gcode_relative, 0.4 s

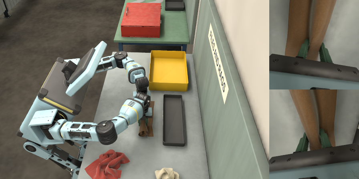R 571 -57 23, 1 -1 -100, 100 9 1, 32. L 554 96 21, 0 0 -100, -100 -8 0, 31. Base. Camera 650 -1172 1276, -8 75 -65, 100 9 -3

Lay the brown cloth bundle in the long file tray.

T1 G91 G1 X-1.4 Y0.5 Z17.2 A0.0 B0.2 C-4.6 S22.7
T2 G91 G1 X0.1 Y-0.2 Z16.0 A0.0 B-0.1 C-4.5 S21.7
